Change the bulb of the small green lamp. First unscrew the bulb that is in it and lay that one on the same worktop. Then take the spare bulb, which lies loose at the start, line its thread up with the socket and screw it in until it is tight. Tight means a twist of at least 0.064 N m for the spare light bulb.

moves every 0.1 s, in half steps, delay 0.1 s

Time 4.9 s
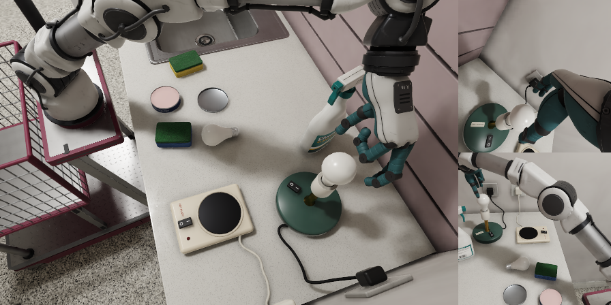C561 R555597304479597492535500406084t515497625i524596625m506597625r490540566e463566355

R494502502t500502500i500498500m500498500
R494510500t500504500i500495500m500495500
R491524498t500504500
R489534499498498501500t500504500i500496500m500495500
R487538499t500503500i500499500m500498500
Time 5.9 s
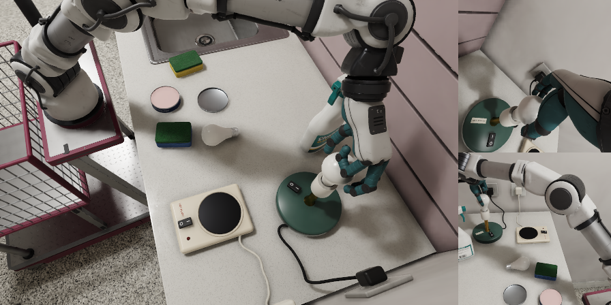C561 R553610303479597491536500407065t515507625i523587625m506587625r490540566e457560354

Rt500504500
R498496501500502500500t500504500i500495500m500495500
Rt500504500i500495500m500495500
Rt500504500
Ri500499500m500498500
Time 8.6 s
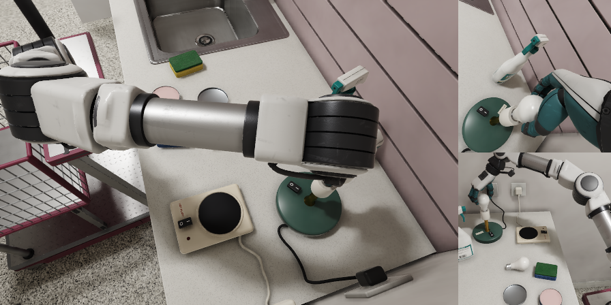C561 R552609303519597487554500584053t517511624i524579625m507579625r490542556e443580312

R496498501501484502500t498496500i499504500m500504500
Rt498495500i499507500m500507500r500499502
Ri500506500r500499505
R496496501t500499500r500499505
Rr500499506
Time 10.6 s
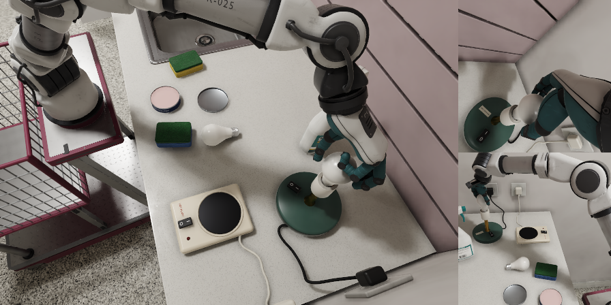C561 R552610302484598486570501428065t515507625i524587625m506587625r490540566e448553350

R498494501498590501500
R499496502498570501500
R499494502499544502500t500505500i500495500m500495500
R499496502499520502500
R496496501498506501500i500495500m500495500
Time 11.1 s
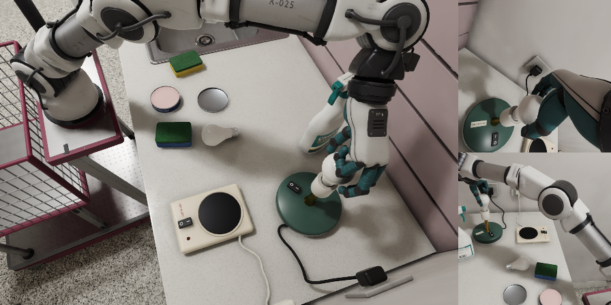C561 R553609303478598497514500401061t515509625i524585625m506584625r490540566e465568355

R494494502498502501500t500504500i500495500m500495500
R497496503500494500500t500504500
R497496503500478500500t499500500i500499500m500499500
R497494503500452500500t500504500i500498500m500498499
R495496504500422500500t500509499i500496500m500496499r500500497
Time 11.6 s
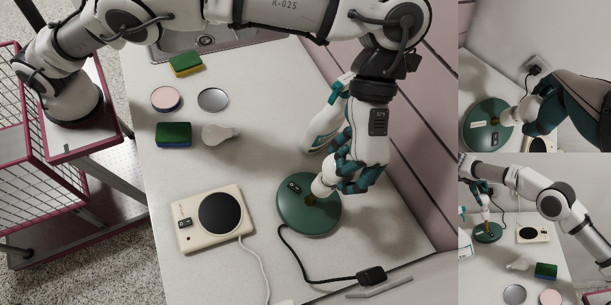C561 R553609303478597494525500403055t515511625i524581625m506581626r490540566e459562355

R495496505500404500500t501512499i499495500m500495499e406426466
R493494506502396499500r500500497e405442449
R493496504502396499500t500512499i499493499m500493499r500500497e414464437
R492496502501396498500e427488423
R494496502501396498500r500500497e437514401
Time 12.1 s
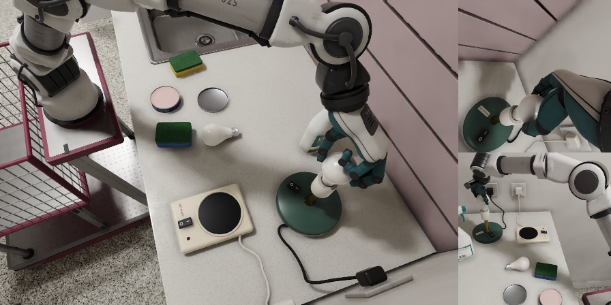C561 R552609303489597479590501456053t515513624i524581625m506580625r490540561e437549342

R494496502502396499500r500501497e453544382
R494496502502396499500e472572377
R494494500504394499500e497596383
R494494500504398499500t502513499i500495500m501495499r500501498e529608409
R493494498502396499500e563614443
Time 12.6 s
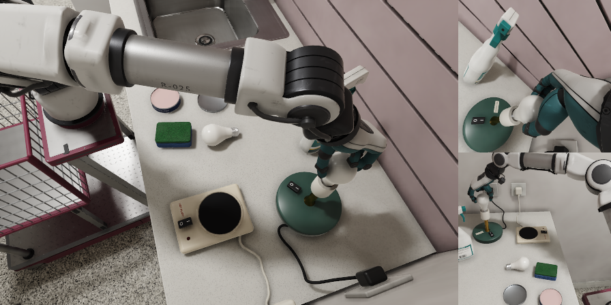C561 R552609303510597479588501548053t515511625i524579625m506579625r490541558e432567314

R493494498502412499500t500507500i500498500m500498500r500500499
R496496499502436501500t499500500i499500500m499500500r500499501
R496496501501464502500t498497500i499502500m499502500
Rt498495500i499503500m500504500
R496496501500508500500t499494500i500506500m500507500r500500503
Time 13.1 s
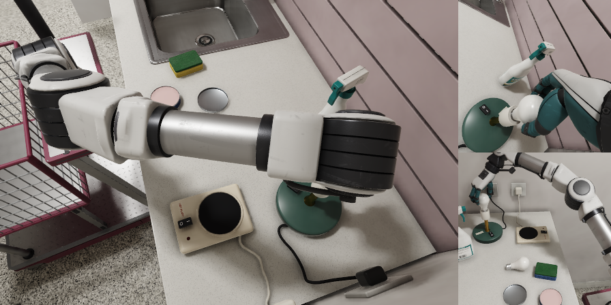C561 R552609303520597489545500589056t515510625i523582625m505581625r490541558e446582313

R496496501500530500500t500497500r500500505
R497496503500554500500m501503500r500499506
R499496504500578500500t501501500r500499505
R499496504500594500500e439410534
R499496504499598498500r500500502
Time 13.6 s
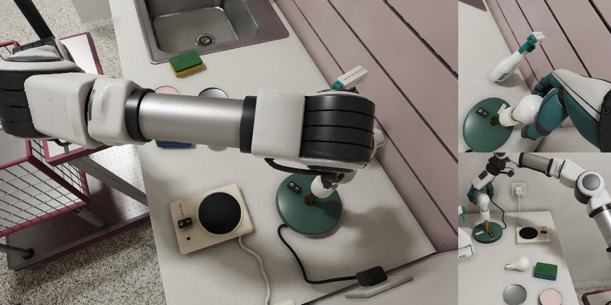C561 R552609303513597482580501560066t515506625i523587625m506587625r490540564e432566315

R499498502499600498500
R499496502499598498500
R500494500499598498500
R502492499498600499500e553472604
R502492499498602499500e565500586
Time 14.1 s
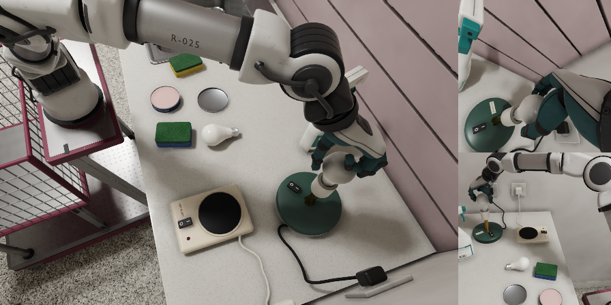C561 R552610303493598479597501474065t515507625i523587625m507587625r490540566e436549341

R502492499498600499500e574522567
R500494500498600501500
R499494498498600501500
R500494500496588501500
R499496502496568501500
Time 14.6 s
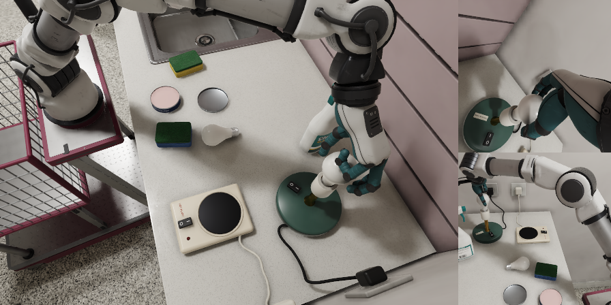C561 R552609302480598492539501408065t515507625i523587625m507587625r490540566e458561354

R497496503498542501500t500509500i500495500m500495500
R497496503499520502500
Rt500503500m500495500
Rt500497500i500495500m500495500
Rt500501500i500499500m500498500
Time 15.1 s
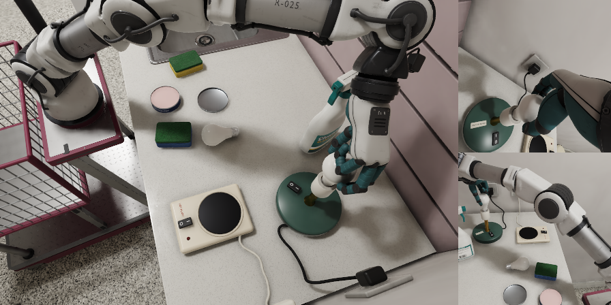C561 R553609303477597497513500401056t515512625i524583625m507583626r490540566e465569356

R496496501t500507499i500497500m500497499r500501498
Rt501512499i500496500m500495499r500500497
R497496503499492498500i500495500
R496494501501478498500t500511499i499493499m500493499r500500497
R497494503502452499500r500500497
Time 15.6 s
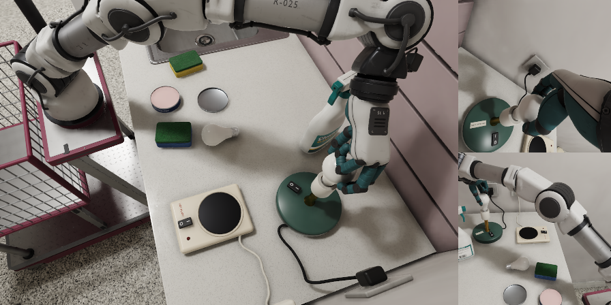C561 R553609303478597495520500402053t515513625i524581626m507581625r490540563e462565355

R497496503500424500500t500512499e421426476
R495494504500404500500r500500497e405426464
R493494504499396498500e406440453
R493496504501396498500e415462440
R493496504502400499500r500501498e429490422
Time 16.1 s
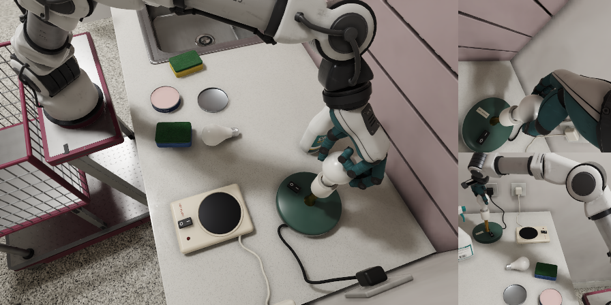C561 R552609303488597480586500449053t515513625i523580625m506580625r490540559e440549346

R492496502502398499500
R494496502502396499500
R494496502502398499500t502512499i500494500r500501499
R494494500504396499500e496596381
R494494500504396499500e527612403
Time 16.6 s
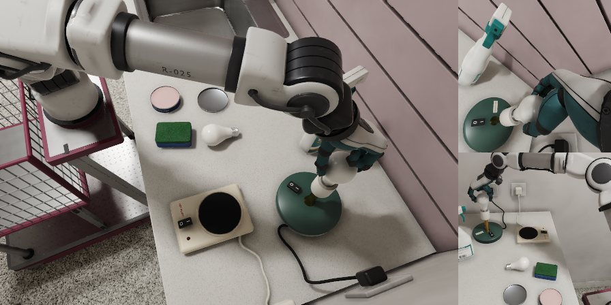C561 R552609303508597478592501540053t514512625i523579625m506580625r490542557e430561319

R493494498502398499500m500495499r500501499e563614441
R496496499502410499500t501507500i500498500m500498500
R496496501502436499500t499500500i499500500m499500500r500499500
R496496501501462502500t498498500i500502500m500502500r500499501
Rt498496500i500504500m500505500
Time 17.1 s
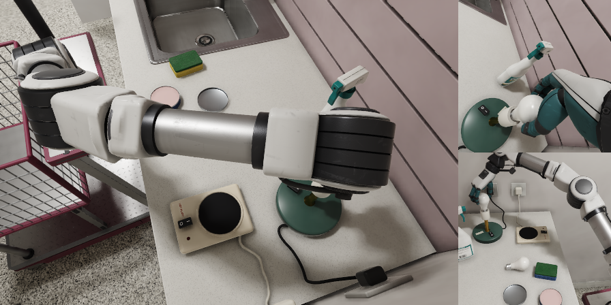C561 R552608303521597489546500589055t516510625i523581626m506581626r490542556e445581313

R496498501501508502500t499495500i500506500m500507500r500499503
R494498502500530500500m500505500r500499505
R497496503500554500500t500499500r500499506
R499496504500578500500r500499506
R499496504500594500500
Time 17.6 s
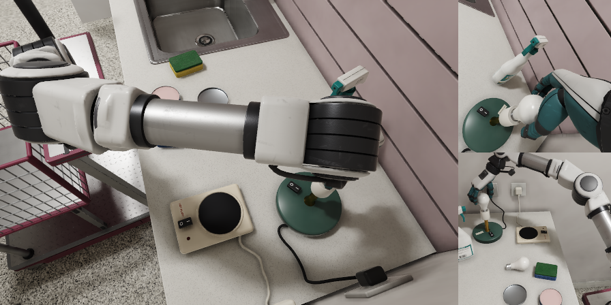C561 R552609303513597482580501560065t514506625i523587626m506587626r490540564e435571312

R499496502499600498500r500500503e460404565
R501496502499600498500
R501498502499598498500
R501494502499598498500
R500492500498600499500
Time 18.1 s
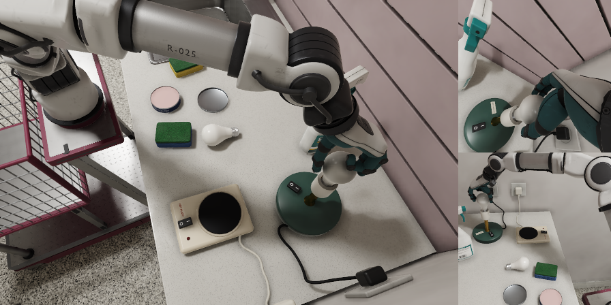C561 R552609303496598479598501483065t514507625i523587626m506587626r490540566e434550337

R499492498498598501500e565500584
R499492498498598501500e573524563
R501494498498602499500e587546551
R502494499496600501500
R500494500496590501500
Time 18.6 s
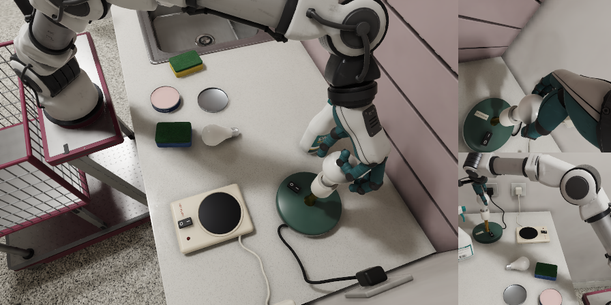C561 R552609302481598490547501412065t514507625i523587626m506587626r490540566e453557353

R498496501498568501500
R497494503498544501500t501509500i500496500m500495500
R497496503499520502500
R497496503498508501500i500496500m500495500
Rt500497500i500496500m500495500
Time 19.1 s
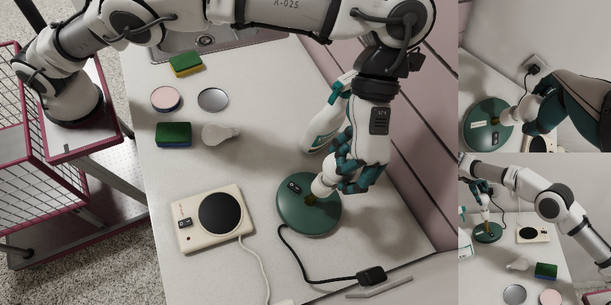C561 R553609303478598497513500401055t515512625i523583626m506583626r490540566e465568356

R496496501500492500500i500495500m500499500
R496496501500478500500t500500499i500500499
R497494503500452500500t500506499i500499500m500498499r500500499
R495494505500422500500t500511499i500497500m500495499r500500497
R493494504500404500500t500511499i500496500m500494499e403424465
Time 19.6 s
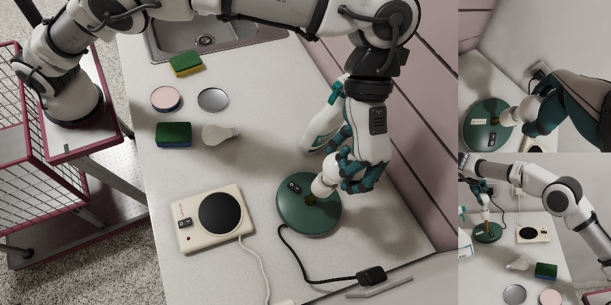C561 R553609303479597490545500411054t516512624i524581625m506581625r490540565e454557354

R493494504502398499500t500512499i500494500m500493499r500500497
R494494502501398498500m500492499r500500497
R493496504501398498500t499512499
R492496502501394498500m500493499r500500497e437514399
R494496502502398499500e454544380
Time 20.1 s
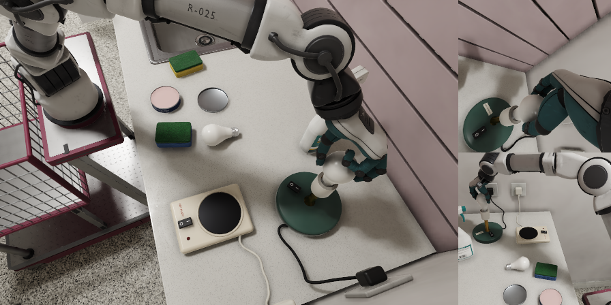C561 R552609303496597477599501485052t514513624i524580626m506580626r490540560e433550337

R494494500502398499500t501512499i499495499r500501497e474572374
R494494500502396499500e497594385
R493494498502398499500e527606410
R493494498502398499500r500501498
R495494497502412499500t500507500i500498500m500497500r500500499
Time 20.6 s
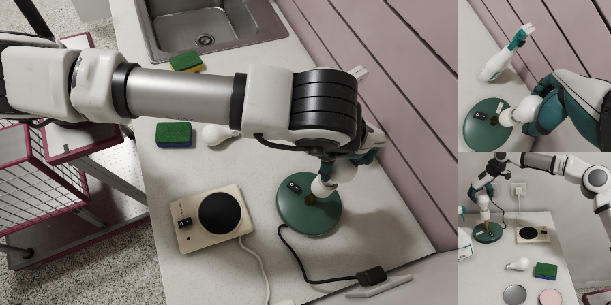C561 R552608303516597483571501570053t516512625i523580625m506579626r490542557e435572312

R496494499502434499500t499500500i500499500m499500500r500500501
R496496501502462499500t498498500i500502500m500502500
Rt498496500i500504500m500504500
R496496501501508502500t499495500i500507500m500507500r500499502
R496496501501530502500r500499505
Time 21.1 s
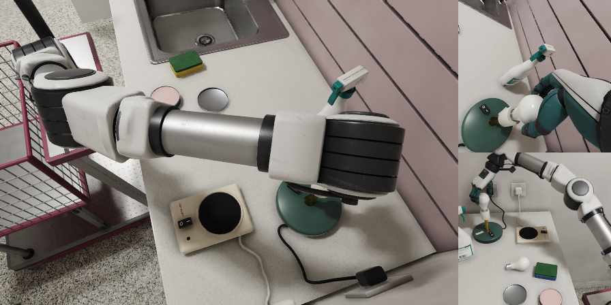C561 R552608303520597489547500588061t515508625i524584625m506584626r490541558e445581313

R497496503500554500500t500499500i500503500r500499506
R499496502500578500500m501501500r500500505
R499496504500594500500r500500503e437408534
R499496504499598498500r500500502e460406565
R499498502499598498500e488410592
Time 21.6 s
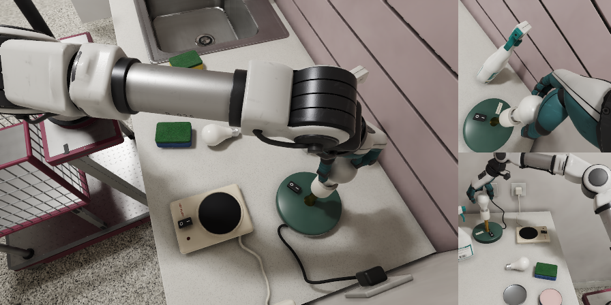C561 R552609303507598479593501537065t515507625i524587625m507587626r490540565e430561319

R499496502499600498500e516424612
R500494500499598498500e537448612
R500492500498600499500e554472605
R500492500498600499500
R502492499498600499500
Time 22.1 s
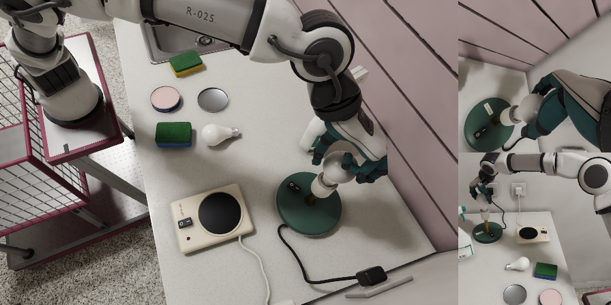C561 R552609303489598482586501450065t515507625i524587625m507587626r490540566e439549346

R502492499498602501500
R499494498498598501500
R498496501496588501500
R499496502497568503500
R499496502499542502500t500509500i500495500m500495500
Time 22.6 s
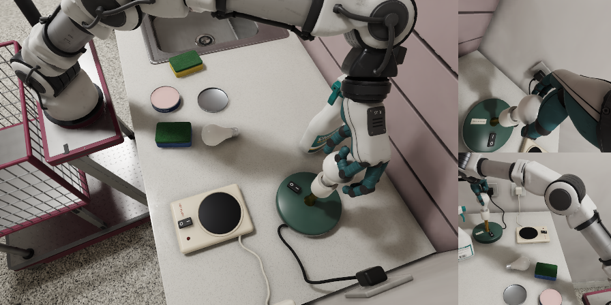C561 R552608302479598495522500403065t515507625i524587625m507587626r490540566e461564356

R496496501500520500500
R497494503500506500500t500503499i500495500m500495499
Rt500496499i500495500m500495499
Rt500501499i500498500m500498499
R496496501t501507500i500497500m500496500r500500498
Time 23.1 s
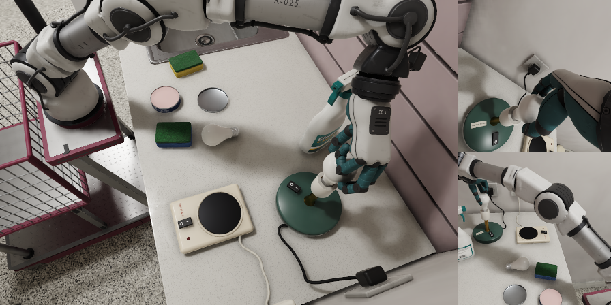C561 R553608303478598497514500401056t515510624i524582625m507582625r490540566e465568356

R497496503t501513500i499495500m500495499r500500497
R497496503500492500500t501511500
R496496501498478501500t501511499i499492499m500492498r500500497e477474492
R496496501498454501500r500500497e448446485
R495496504500424500500i500493499m500493499
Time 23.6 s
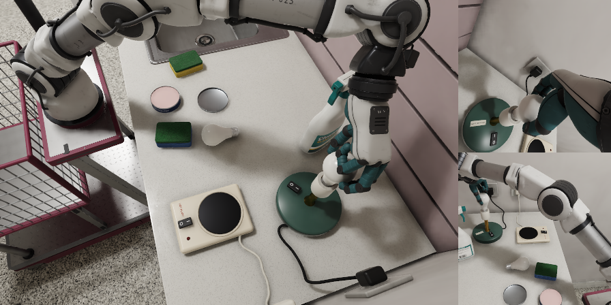C561 R553608302478597493531500405053t515512624i524580625m507580625r490540561e459562355

R495496505500406500500t501513499i500495500r500500497
R493496506499398498500
R493496504501398498500
R492496502502396499500t501512499r500501498e428488418
R494498502502398499500e440516396
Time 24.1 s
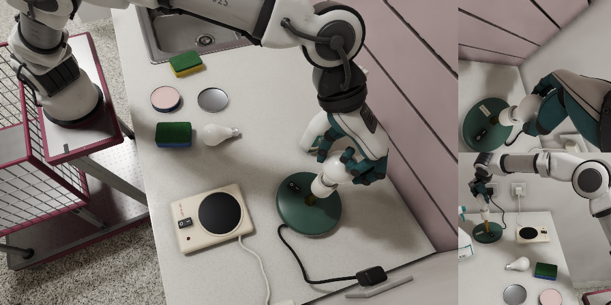C561 R552608303491597478594501467053t515513624i524581626m506581625r490541558e437548343

R494498502502400499500e455542384
R494496502502396499500r500501499
R494496500502396499500
R494494500504396499500
R494494500504394499500m500495499r500501499
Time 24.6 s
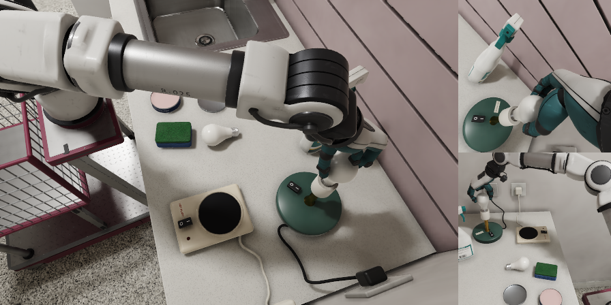C561 R552608303514597481578501563053t515512625i524580626m506580625r490542556e432566315

R496496499502410499500t500507500i500498500m500497500
R496496499502434499500t499500500i499500500m499500500r500499500
R496496501502462501500t499498500i500502500m500502500r500499501
R496498501t499496500i500504500m500504500
R497498503501508502500t499494500i500506500m500506500r500499503
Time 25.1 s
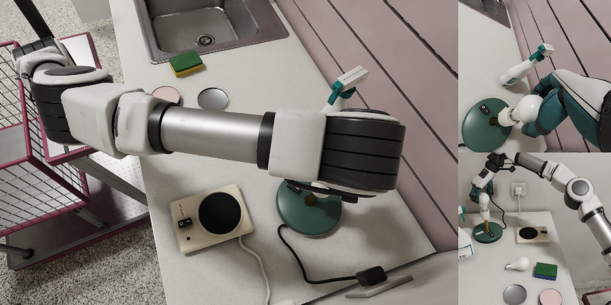C561 R552608303520597490545500589057t515510625i524582626m506582626r490542556e446581314

R494498502500530500500t500496500r500499505
R497496503500554500500t500499500r500499505e438452484
R499496504500578500500r500499506e428428503
R499496504500594500500e439408535
R497496503499600498500r500500503e459400569
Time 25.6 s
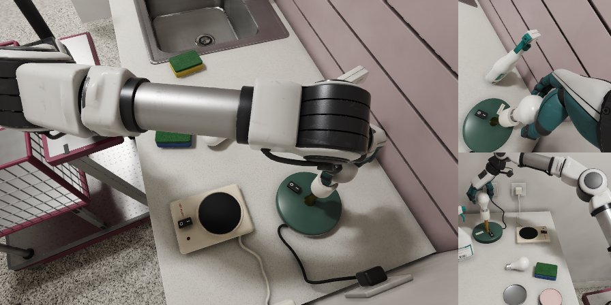C561 R552608303511598481585501552065t515507625i524587626m506587626r490540564e432565316

R499496502499598498500r500500502e491410594
R501496502499598498500e518428609
R502494501498600499500e538448614
R500492500498600499500
R500492500498600499500
